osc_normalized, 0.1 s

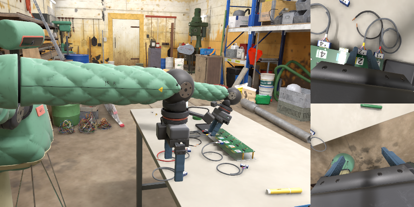R 637 -623 185, 0 0 -100, 0 -100 0, 110. L 972 -59 48, -46 -4 -89, -8 100 0, 29. Camera 488 -1224 507, 16 96 -25, 99 -16 2

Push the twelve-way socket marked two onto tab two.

[0.017, 0.099, -0.028, 0.001, 0.000, 0.061, -0.30, 0.000, 0.003, 0.021, 0.000, 0.000, 0.000, 0.19]
